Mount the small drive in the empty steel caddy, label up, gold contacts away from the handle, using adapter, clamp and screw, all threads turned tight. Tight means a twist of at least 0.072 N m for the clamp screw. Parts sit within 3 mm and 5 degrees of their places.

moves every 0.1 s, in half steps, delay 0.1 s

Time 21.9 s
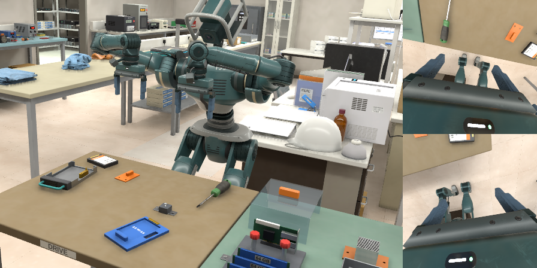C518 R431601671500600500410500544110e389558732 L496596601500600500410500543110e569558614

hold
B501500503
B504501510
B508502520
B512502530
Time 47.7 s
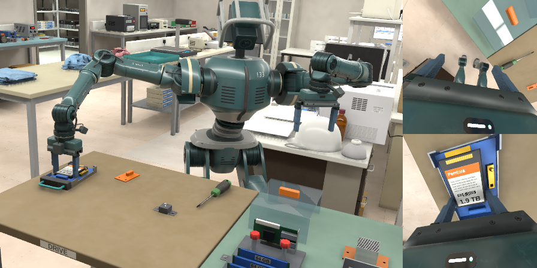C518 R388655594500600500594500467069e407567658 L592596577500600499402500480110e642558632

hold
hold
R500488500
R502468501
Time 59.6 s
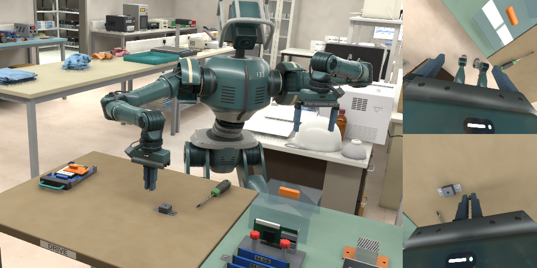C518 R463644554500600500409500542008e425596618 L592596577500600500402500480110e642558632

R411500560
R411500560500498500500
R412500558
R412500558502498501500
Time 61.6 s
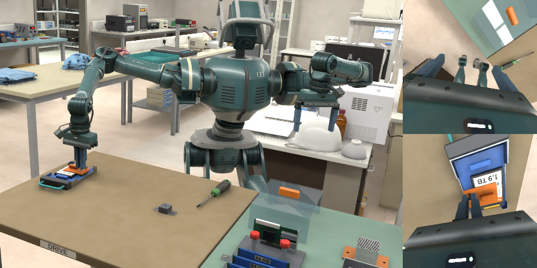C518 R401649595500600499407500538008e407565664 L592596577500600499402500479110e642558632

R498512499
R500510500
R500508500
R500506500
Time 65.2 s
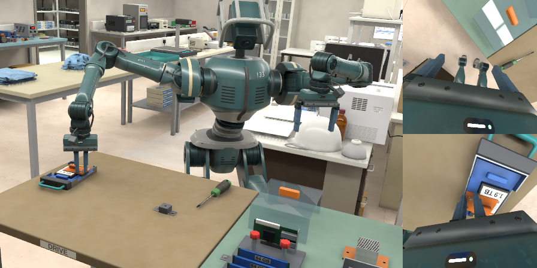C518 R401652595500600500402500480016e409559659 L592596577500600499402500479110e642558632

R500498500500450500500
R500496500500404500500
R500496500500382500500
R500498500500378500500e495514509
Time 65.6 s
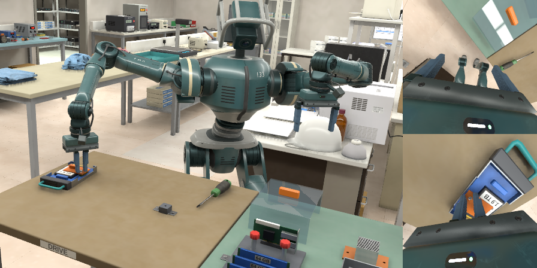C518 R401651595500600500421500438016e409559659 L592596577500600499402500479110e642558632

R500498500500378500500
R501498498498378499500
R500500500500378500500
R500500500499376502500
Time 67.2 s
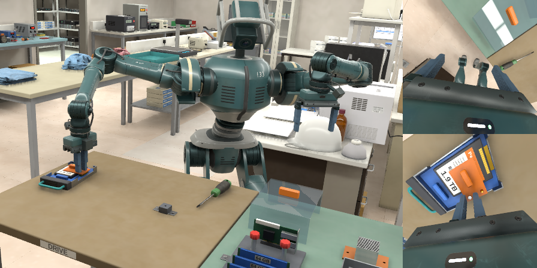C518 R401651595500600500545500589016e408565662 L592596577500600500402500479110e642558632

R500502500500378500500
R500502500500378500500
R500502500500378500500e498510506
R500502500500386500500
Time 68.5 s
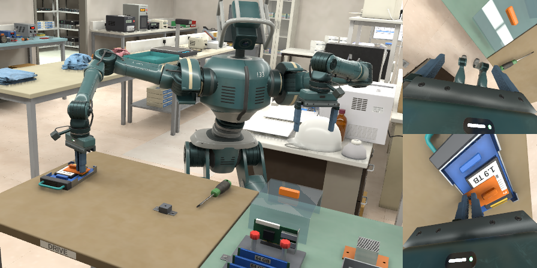C518 R401651595500600500424500565008e407566663 L592596577500600499402500480110e642558632

R500500500500508500500
R500500500500550500500
R500502500500594500500
R502502501500618500500
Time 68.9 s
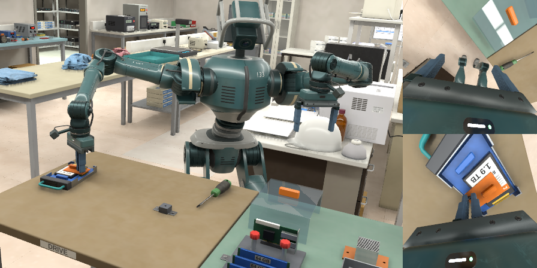C518 R401651595500600500442500581007e407566663 L592596577500600499402500479110e642558632

R502502501500622500500
R502502501501622498500e500500500
R500502500501622498500
R500502500501624498500
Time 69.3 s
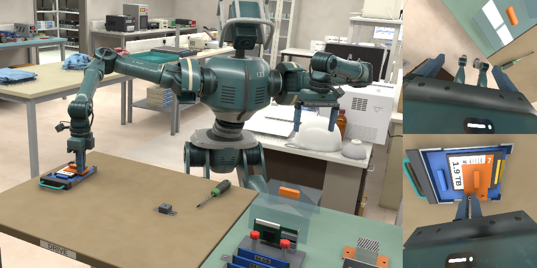C518 R401651595500600500526500596007e407565662 L592596577500600499402500480110e642558632

R500502500500624500500
R500502500500622500500
R500502500500622500500e500500500
R500502500501622498500
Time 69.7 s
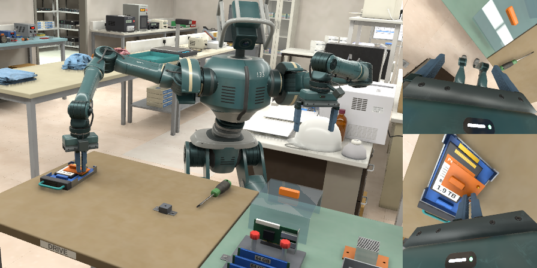C518 R401651595500600500592500540007e408564662 L592596577500600499402500479110e642558632

R500502500501622498500
R500502500500622500500
R500502500500624500500
R500502500500624500500
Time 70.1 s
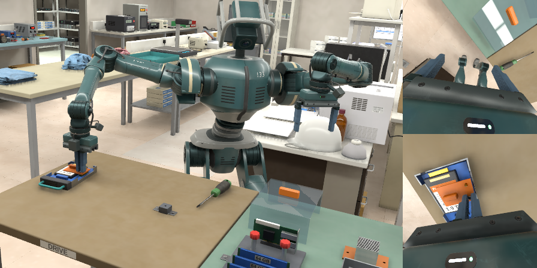C518 R401651595500600500588500453007e408563661 L593596577500600499402500479110e642558632

R500502500501622498500e500500494
R500504500501622498500
R500504500501622498500
R500504500502622501500
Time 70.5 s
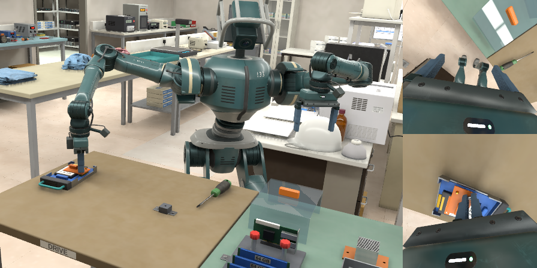C518 R401651595500600500519500402007e408562661 L592596577500600499402500480110e642558632

R500504500502624501500
R500504500501622498500e501498498
R500504500501622498500
R500504500501622498500
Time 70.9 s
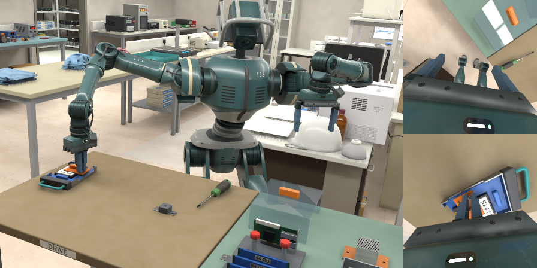C518 R401651595500600500435500424007e409560660 L593596577500600499402500480110e642558632

R500504500500614500510
R500504500500574500509
hold
hold
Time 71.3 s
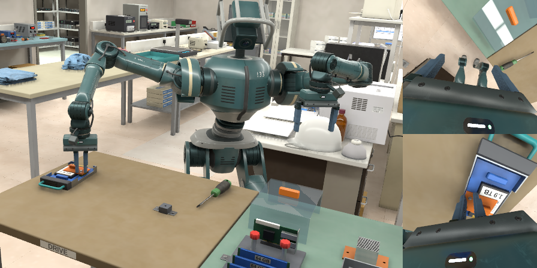C518 R401652595500600500402500479016e409559659 L592596577500600500402500479110e642558632

R500498500500492500500
R500498500500452500500
R500496500500406500500e496512505
R500496500500382500500
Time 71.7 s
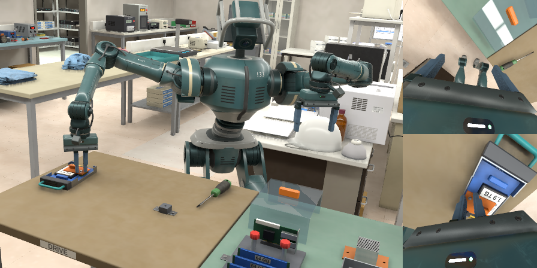C518 R401651595500600500410500457016e409559659 L592596577500600500402500479110e642558632

R500498500500378500500
R500500500499378502500
R500500500499376502500
R499500502500376500500
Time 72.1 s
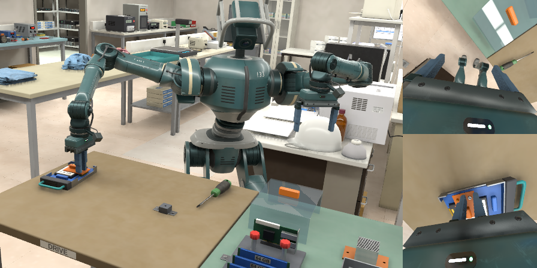C518 R401651595500600500476500403016e409561660 L592596577500600499402500479110e642558632

R500500500500378500500e496514505
R500500500500378500500
R500500500500378500500
R500500500498378499500
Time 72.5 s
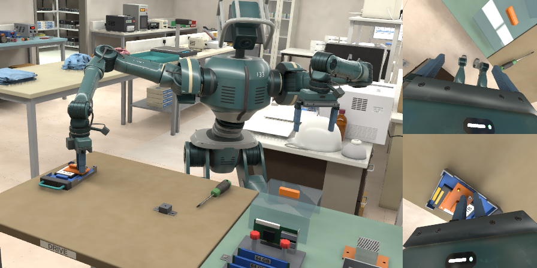C518 R401651595500600500561500421016e408562661 L592596577500600500402500479110e642558632

R500500500498378499500
R500500500499378502500
R500500500499378502500
R500500500500378500500e497512503
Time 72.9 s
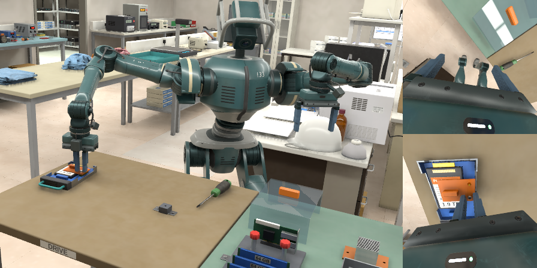C518 R401651595500600500600500498016e408563661 L592596577500600499402500479110e642558632

R498500499500378500500
R498502499500376500500
R500502500500376500500
R500500500500378500500
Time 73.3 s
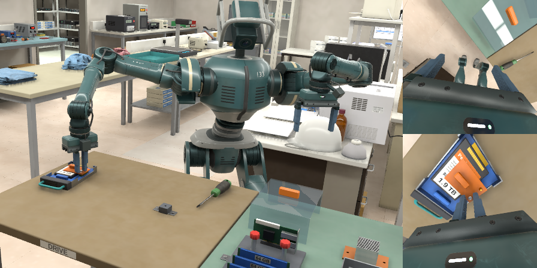C518 R401651595500600500564500577016e408565662 L592596577500600499402500480110e642558632

R500500500500378500500
R500502500500378500500
R500504500500378500500e498510506
R500502500500378500500
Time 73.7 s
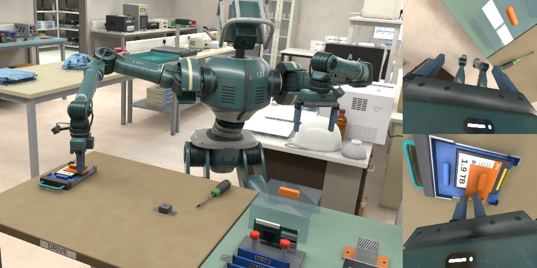C518 R401651595500600500481500598016e407565662 L592596577500600500402500479110e642558632

R500502500500386500500
R500502500500426500500
hold
hold
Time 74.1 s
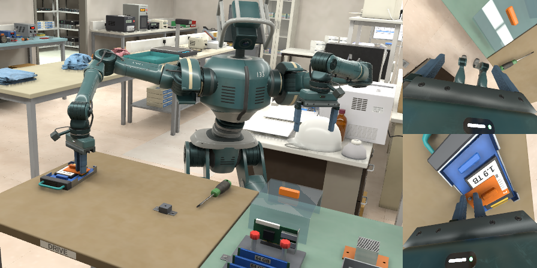C518 R401652595500600500425500566016e407566662 L592596577500600500402500479110e642558632

hold
R500500500500500500484
hold
hold
hold
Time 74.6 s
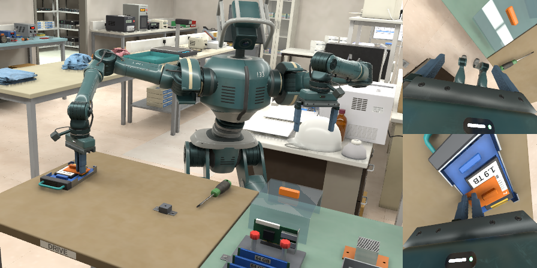C518 R401652595500600500425500566009e407566662 L592596577500600499402500479110e642558632

hold
hold
R499500502500526500500
R499500502500574500500
R499500502500610500500
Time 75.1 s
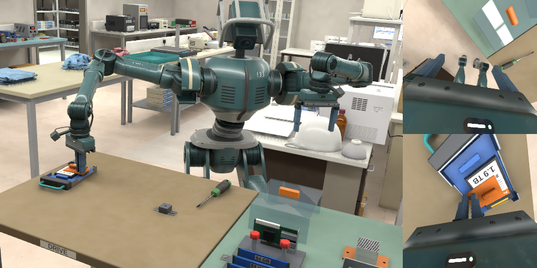C518 R401652595500600500429500571008e407566662 L592596577500600499402500479110e642558632

R500500500500620500500
R500500500500622500500e500500500
R500500500500622500500
R500500500501622498500
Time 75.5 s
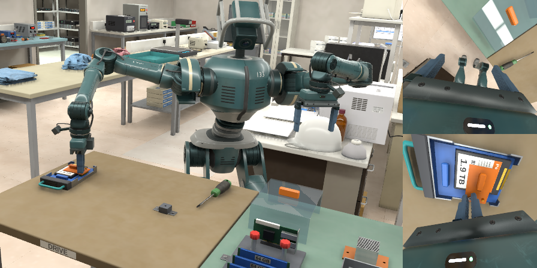C518 R401652595500600500505500600008e407565662 L592596577500600499402500480110e642558632

R500500500501622498500
R500500500500624500500
R500500500500624500500
R500500500500622500500e500500500
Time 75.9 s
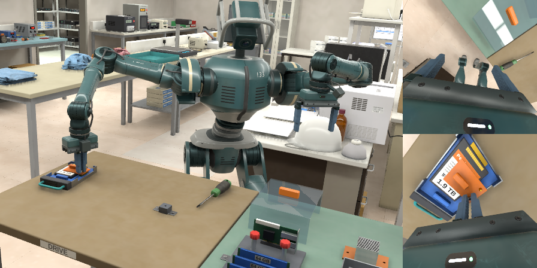C518 R401652595500600500581500559008e408564662 L592596577500600499402500479110e642558632

R500500500500622500500
R498500499500622500500
R498500499500622500500
R498502499501622498500
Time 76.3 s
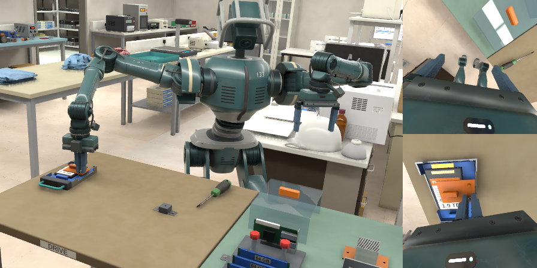C518 R401652595500600500597500474008e408563661 L592596577500600499402500479110e642558632

R498502499501622498500
R498502499500624500500e500500500
R498502499502624501500
R497502501502622501500
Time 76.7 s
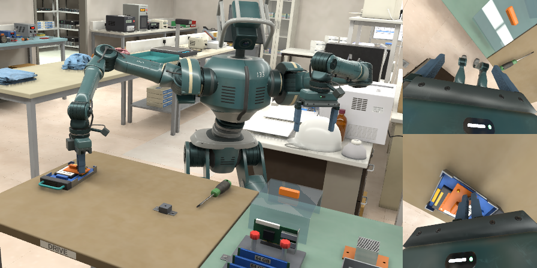C518 R401652595500600500540500408008e408562661 L593596577500600499402500479110e642558632

R497502501502622501500
R497502501500622500500
R497502501500622500500
R497502501503622499500e501496496
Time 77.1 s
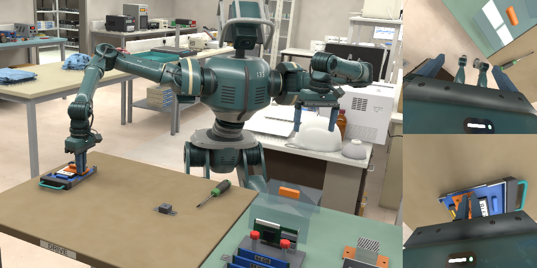C518 R401652595500600500454500411008e409561660 L593596577500600499402500479110e642558632

R497502501503624499500
R499502502502596501510
R499502502500548500508
R499502502500514500500
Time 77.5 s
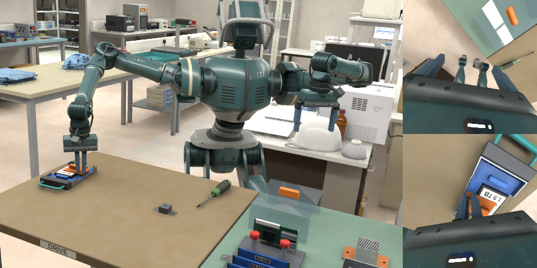C518 R401652595500600500403500474011e409559659 L592596577500600499402500479110e642558632

hold
R499500502500472500500
R500500500500424500500
R501498498500390500500e496512507
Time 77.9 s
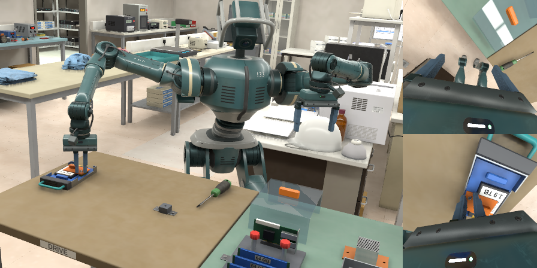C518 R401652595500600500404500473016e409559659 L592596577500600499402500480110e642558632

R500496500500380500500
R500498500500378500500
R500500500500378500500
R501500498500378500500
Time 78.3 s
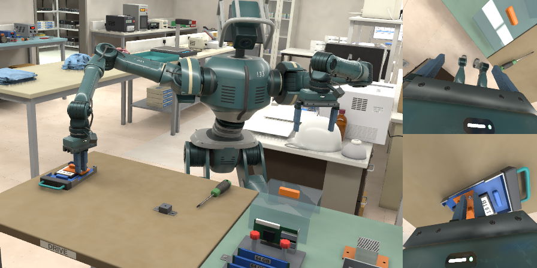C518 R401651595500600500455500411016e408561660 L592596577500600499402500480110e642558632

R500498500499378502500
R500500500499378502500e498510508
R500500500500376500500
R500500500500376500500
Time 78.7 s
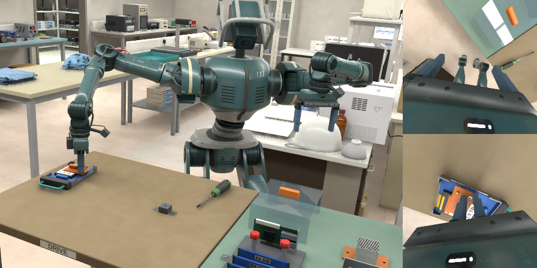C518 R401651595499600500541500409016e408562661 L592596577500600500402500479110e642558632

R497498501500378500500
R500498500498378499500
R501500498498378499500
R500500500500378500500
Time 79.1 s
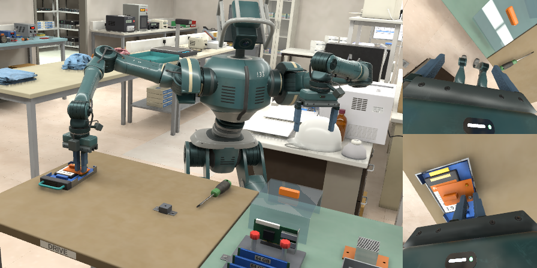C518 R401651595500600500597500476016e408563661 L592596577500600499402500479110e642558632

R500500500500378500500e498508506
R500498500500378500500
R500498500499378502500
R500500500499378502500
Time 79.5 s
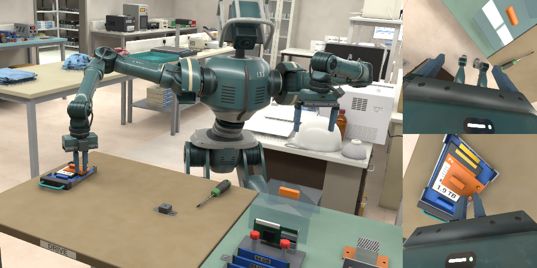C518 R401651595500600500580500560016e408564662 L592596577500600499402500479110e642558632

R500502500500376500500
R500502500500376500500e497512501
R500502500500378500500
R500502500500378500500
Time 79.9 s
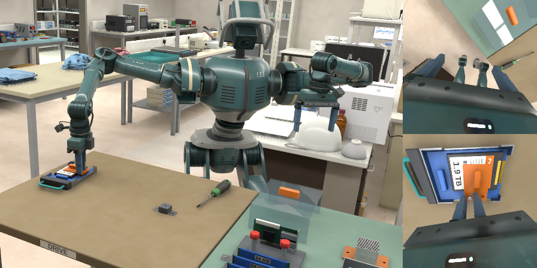C518 R401651595500600500503500600016e407565663 L592596577500600499402500479110e642558632

R500502500500378500500
R500502500500404500500
R500500500500452500500
hold
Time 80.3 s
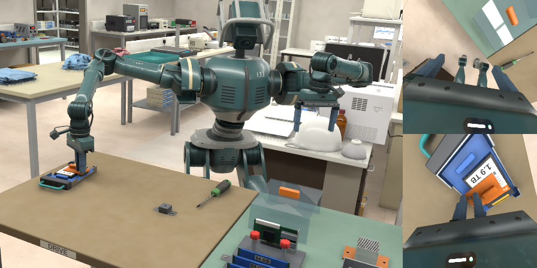C518 R401652595500600500429500570016e407566663 L592596577500600499402500479110e642558632

hold
hold
R500500500500500500484
hold
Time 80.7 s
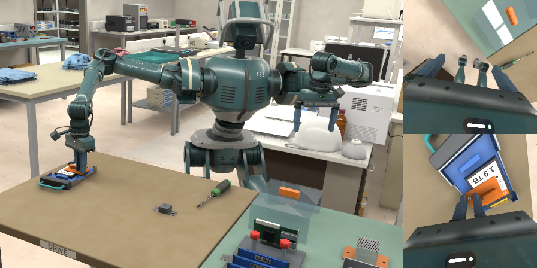C518 R401652595500600500425500566016e407566663 L592596577500600499402500479110e642558632

hold
hold
R500500500500526500500
R500502500500574500500
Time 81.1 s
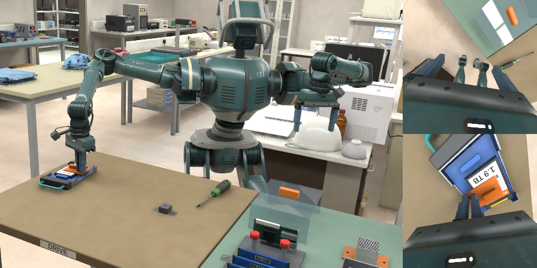C518 R401651595500600500426500567007e407566663 L592596577500600499402500479110e642558632

R500502500500610500500e500500500
R500502500500620500500
R500502500501622498500
R500502500501622498500
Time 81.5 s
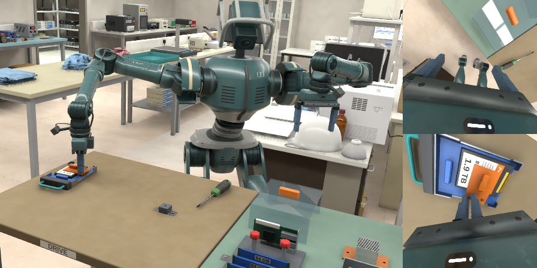C518 R401651595500600500494500600007e407566663 L592596577500600499402500479110e642558632

R500502500500622500500
R500502500500624500500e500500500
R500502500500624500500
R500502500501622498500
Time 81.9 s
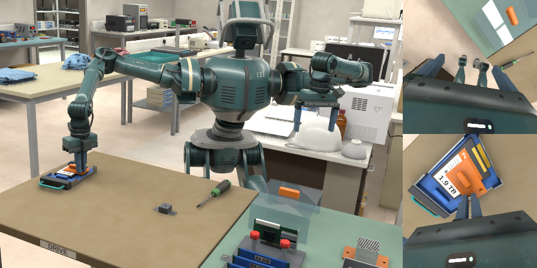C518 R401651595500600500574500567007e408565662 L593596577500600499402500479110e642558632

R500502500501622498500
R500502500500622500500
R500502500500622500500
R498502499500624500500e500500500
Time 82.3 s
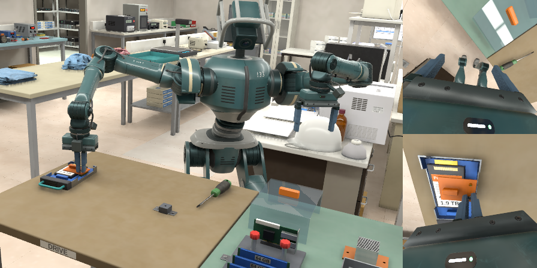C518 R401651595500600500599500485007e408563662 L592596577500600499402500479110e642558632

R498502499501624498500
R498502499501622498500
R498502499502622501500
R498502499502622501500
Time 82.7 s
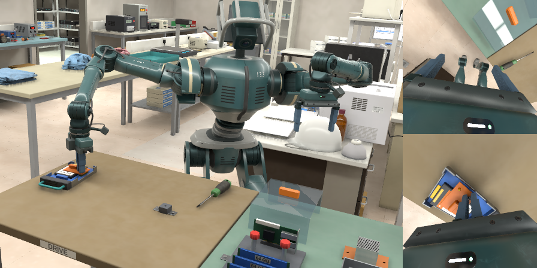C518 R401651595500600500550500413007e408563661 L593596577500600499402500479110e642558632

R498502499500622500500
R498502499500624500500e501496498
R497502501500624500500
R497502501500622500500
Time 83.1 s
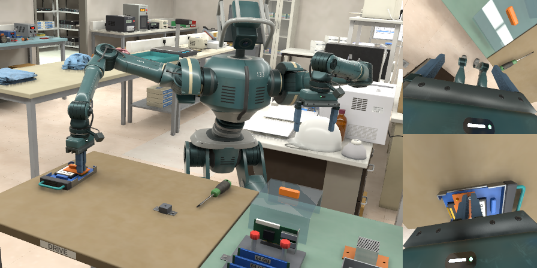C518 R401651595500600500463500407007e408561660 L593596577500600499402500480110e642558632

R499502502502622501500
R499502502503622499500
R499502502501596498510e501500498
R499502502500548500508
